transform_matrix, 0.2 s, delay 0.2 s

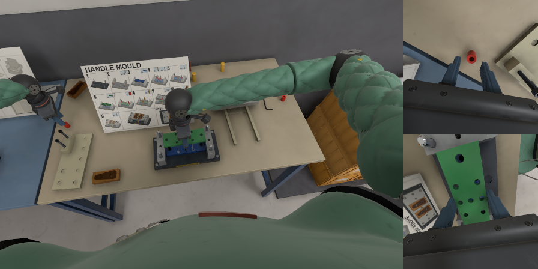R 519 1 971, 0 0 -100, -100 -1 0, 58. L 729 544 909, 0 0 -100, -93 -36 0, 38. Base. Head -9 60. Camera 131 -5 1654, 49 -8 -87, -15 -99 0
right matrix: 0.009 -1.000 -0.001 0.519 -1.000 -0.009 0.001 0.001 -0.001 0.001 -1.000 0.971; gripper: 0.058
left matrix: 0.364 -0.931 0.004 0.729 -0.931 -0.364 -0.001 0.544 0.002 -0.003 -1.000 0.909; gripper: 0.038
base: 0.000 0.000 0.000
head: -0.154 1.041

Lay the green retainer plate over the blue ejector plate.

right matrix: 0.009 -1.000 -0.001 0.520 -1.000 -0.009 0.000 0.001 0.000 0.001 -1.000 0.965; gripper: 0.048
left matrix: 0.364 -0.931 0.004 0.728 -0.931 -0.364 -0.001 0.543 0.003 -0.003 -1.000 0.899
head: -0.153 1.040
